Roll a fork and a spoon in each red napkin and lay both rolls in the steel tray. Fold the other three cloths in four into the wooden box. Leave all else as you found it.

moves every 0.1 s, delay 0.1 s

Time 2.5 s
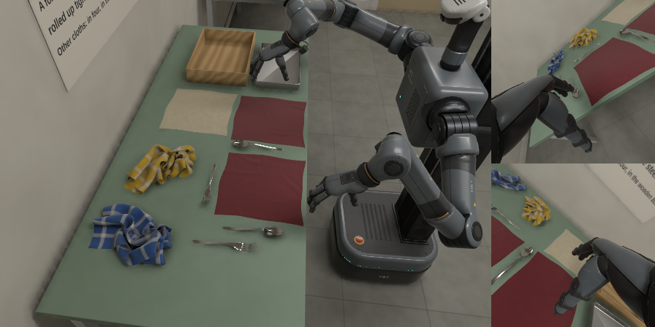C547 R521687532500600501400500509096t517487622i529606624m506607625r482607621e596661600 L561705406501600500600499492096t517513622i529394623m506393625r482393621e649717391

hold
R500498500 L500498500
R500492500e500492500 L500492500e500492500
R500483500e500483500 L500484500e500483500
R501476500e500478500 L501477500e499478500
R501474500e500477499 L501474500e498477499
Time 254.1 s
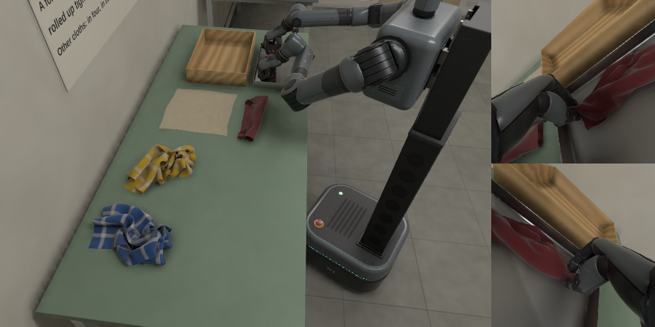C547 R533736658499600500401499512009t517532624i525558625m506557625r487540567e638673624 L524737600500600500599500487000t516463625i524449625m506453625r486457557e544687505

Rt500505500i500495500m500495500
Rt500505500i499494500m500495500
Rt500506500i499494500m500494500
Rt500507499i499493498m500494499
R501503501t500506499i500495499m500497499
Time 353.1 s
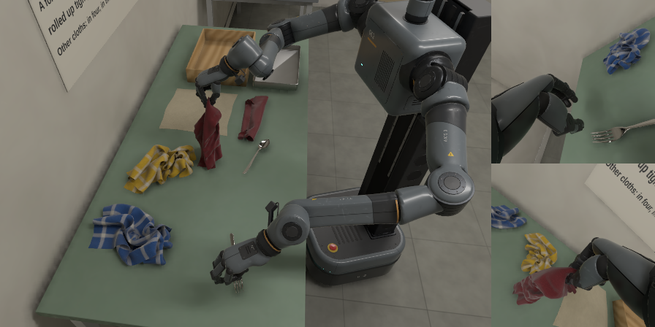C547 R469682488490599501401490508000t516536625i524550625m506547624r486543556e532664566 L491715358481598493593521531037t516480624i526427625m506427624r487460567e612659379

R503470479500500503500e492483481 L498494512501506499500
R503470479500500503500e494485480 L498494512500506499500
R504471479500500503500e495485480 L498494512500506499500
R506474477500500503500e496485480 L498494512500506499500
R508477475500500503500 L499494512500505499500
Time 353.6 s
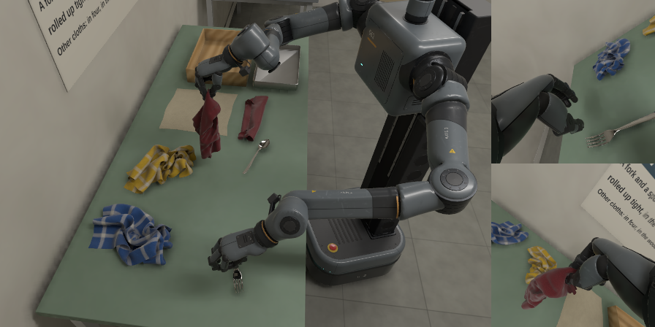C547 R471665476484599501402484509000t516536625i524550625m506547624r486543556e528654553 L490711365482598496596519520037t516480624i526427625m506427624r487460567e611655378

R511482473500500503500 L499496512500504499500
R514486470500499503500 L498497512501504499500
R516488469501500503500 L498497512501505500500
R516487469501500504500 L498496512500505500500
R516488469500500504500 L498496512500504500500
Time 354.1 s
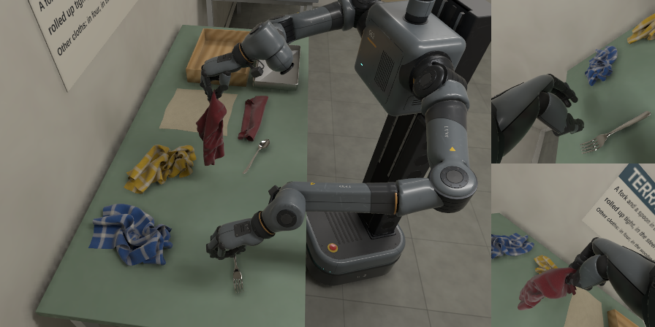C547 R477657462479598502403479508000t516536625i524550625m506547624r486543556e528649542 L489710371483598498598517512037t516480624i526427625m506427624r487460567e610654378

R515489470500500503500 L498497512500504500500
R512490476500500502500e504486480 L499498510500503500500
R509493483e502485488 L499498507500502500500
R505497492499500501500e500490495 L499498504
R502499498e500498500
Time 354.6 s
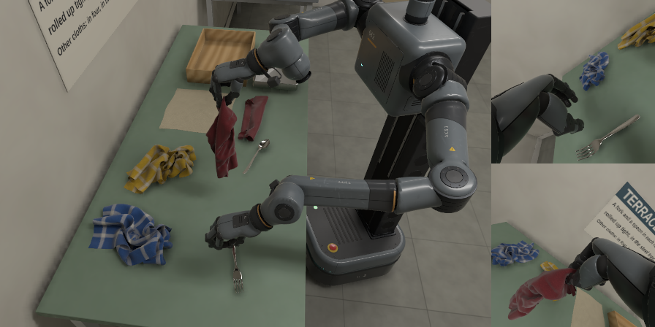C547 R484651447474597502404474508000t516536625i524550625m506547624r486543556e531642529 L488708376483598499598517506037t516480624i526427625m506427624r487460567e610654378

hold
hold
hold
L501500500
R501499501
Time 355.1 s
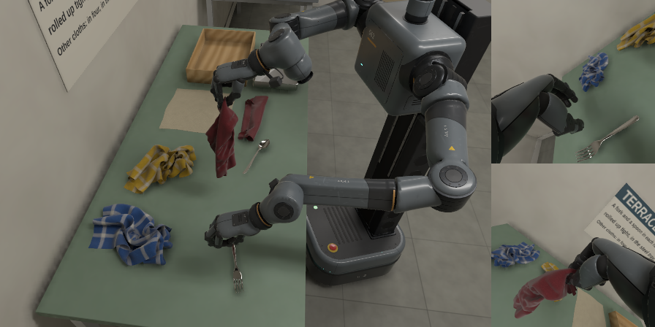C547 R484651447474597502404474509000t516536625i524550625m506547624r486543556e531642530 L488708377483598499598517506037t516480624i526427625m506427624r487460567e610654378

hold
R501499501
hold
hold
hold
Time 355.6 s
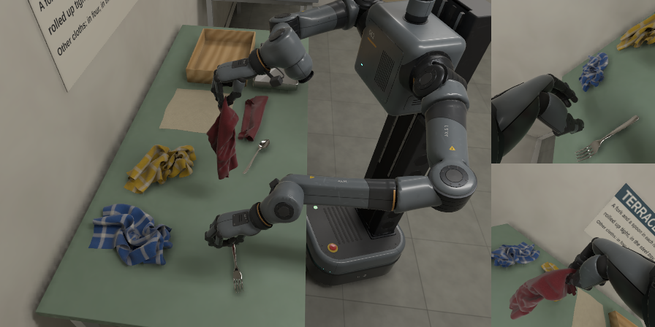C547 R484651447474597502404474508000t516536625i524550625m506547624r486543556e530642530 L488708377483598499598517506037t516480624i526427625m506427624r487460567e610654378

hold
hold
hold
hold
hold
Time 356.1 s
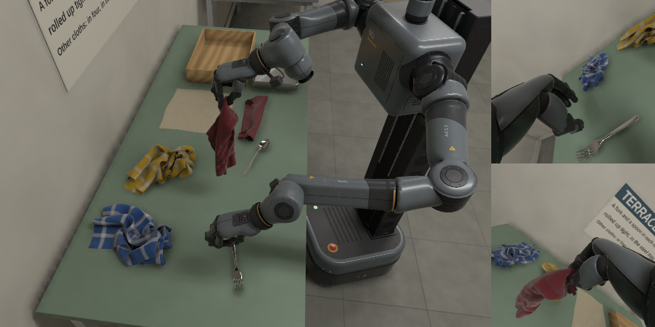C547 R484651447474597502404474509000t516536625i524550625m506547624r486543556e530642530 L488708377483598499598517506037t516480624i526427625m506427624r487460567e610654378

hold
hold
hold
hold
hold
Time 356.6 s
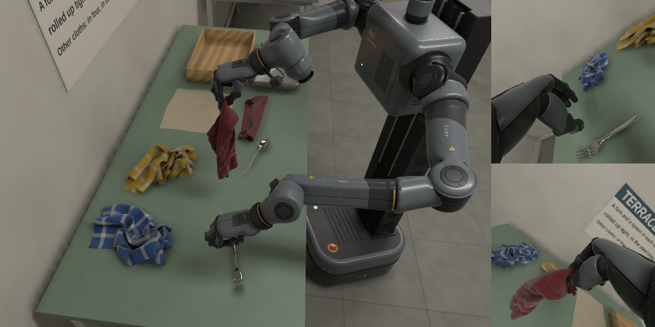C547 R484651447474597502404474509000t516536625i524550625m506547624r486543556e530642530 L488708377483598499598517506037t516480624i526427625m506427624r487460567e610654378

hold
hold
hold
hold
hold
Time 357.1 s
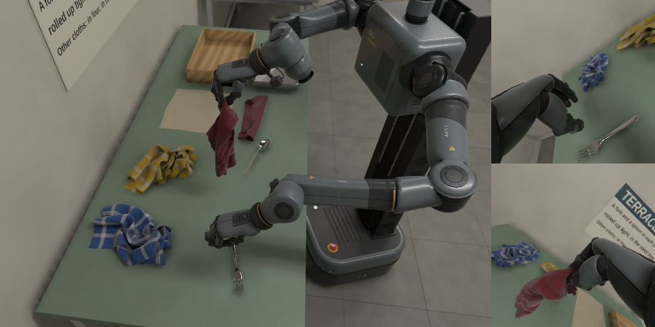C547 R484651447474597502404474509000t516536625i524550625m506547624r486543556e530642530 L488708377483598499598517506037t516480624i526427625m506427624r487460567e610654378

hold
hold
hold
hold
hold
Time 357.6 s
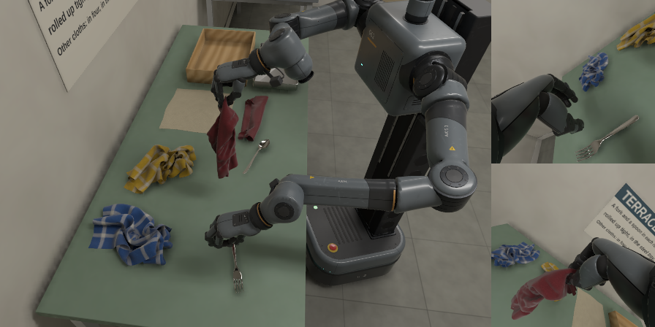C547 R484651447474597502404474509000t516536625i524550625m506547624r486543556e530642530 L488708377483598499598517506037t516480624i526427625m506427624r487460567e610654378

hold
hold
hold
hold
hold
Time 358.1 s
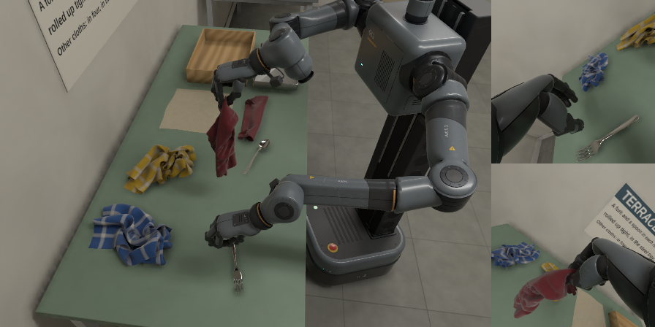C547 R484651447474597502404474509000t516536625i524550625m506547624r486543556e530642530 L488708377483598499598517506037t516480624i526427625m506427624r487460567e610654378

hold
hold
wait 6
R500499501501496500500 L500500502501501499500t501504500i500496500m500496500
R501499501501492500500 L501500503502502499500t501507500i501493500m500493500
R501500503500488499500 L502500505503503499500
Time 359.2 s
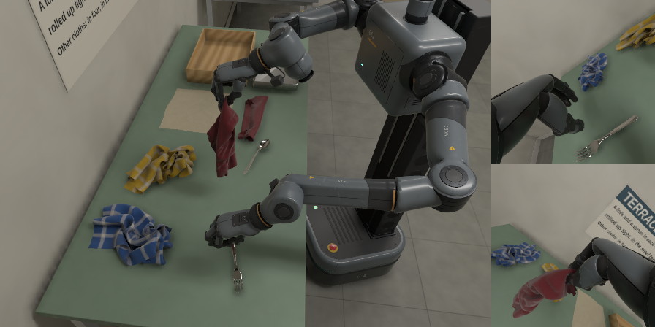C547 R484650447474597501404474503000t516536625i524550625m506546624r486543556e530642531 L488708377483599501599517504044t517483624i526423625m506423625r487460567e610653378

R502500503500484499500 L502500506504503498500
R502500503501483499500 L502500507505504497500
R502499503501483499500 L502501507505504497500
R502500502500483499500 L502501506504504498500
R502500502500483499500 L502501507504504498500
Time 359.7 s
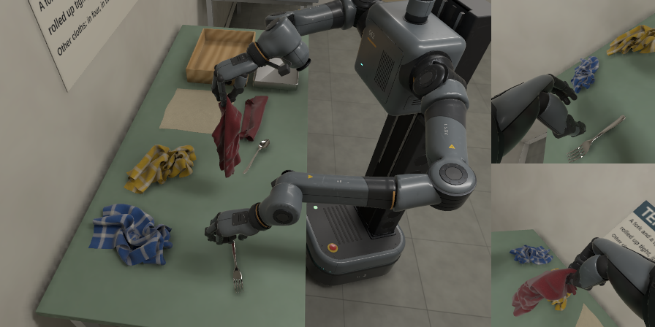C547 R485651448476597494407476473000t516536625i524549625m506546624r486543556e528646542 L490709381488599510599512499050t517487624i527420625m506420624r487460567e608652378

R502499503501482499500 L503500507505504497500
R501499503501482499500e498501519 L503500507505503497500
R501499503500483499500 L502501507505503498500
R502500503500483499500 L502501507505504498500
R502500502500483499500 L502501506504504497500
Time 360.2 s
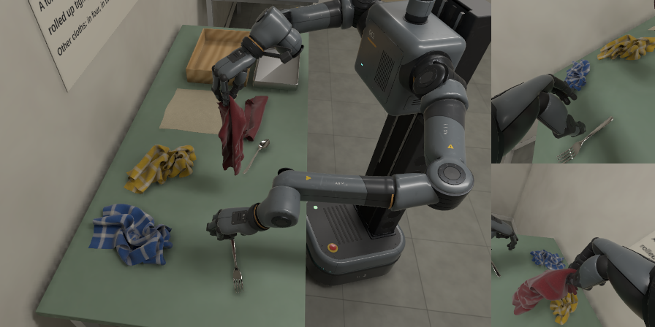C547 R486651450480597489419478446000t516536625i524549625m506546624r486543556e527647549 L491709385492598518599509493050t517487624i527420625m506420624r487460567e607652379

R501500502500483499500 L502501506504504497500
R501500503500483499500 L502501507505504497500
R502500502501483499500 L502500507505504498500
R502499502501483499500 L502501507504504498500
R502500502500482499500 L503501506504503497500
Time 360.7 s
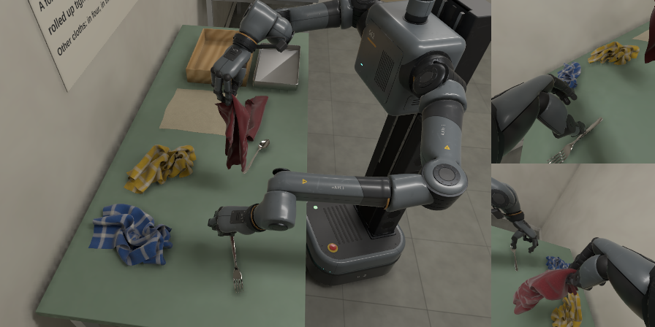C547 R488651451486598485442480421000t516536625i524549624m506546624r486543556e527649556 L492710389499596527599505486050t517487624i527420625m506420624r487460567e605654380

R502500502500482499500 L502501507505503497500
R501500503501483499500 L502501507505504498500
R501499503501483499500 L502501507505504498500
R502499502500483499500 L502501507505504497500
R502499501500483499500 L502501507504504497500
